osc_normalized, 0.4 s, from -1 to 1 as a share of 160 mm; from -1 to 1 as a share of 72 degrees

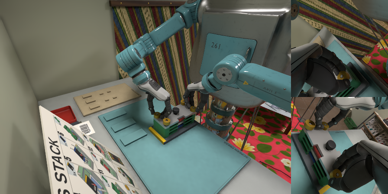R 451 -24 97, -1 -1 -100, -45 90 -1, 21, tips 15 27 125, 24 61 125, 7 66 125. L 311 30 97, 0 0 -100, 10 99 0, 18, tips 16 -31 124, 23 -63 124, 6 -64 124. Base. Camera 752 322 443, -49 -70 -52, -82 57 0

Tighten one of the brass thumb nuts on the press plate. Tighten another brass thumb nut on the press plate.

[0.003, -0.001, -0.002, -0.002, -0.001, -0.235, 1.00, 0.017, 0.121, -0.060, -0.008, -0.067, -0.020, -0.004, -0.060, -0.024, 0.004, 0.003, 0.000, 0.000, -0.001, -0.239, 0.97, -0.004, -0.014, -0.008, 0.003, 0.012, -0.003, 0.003, 0.017, -0.010, 0.000, 0.000, 0.000]
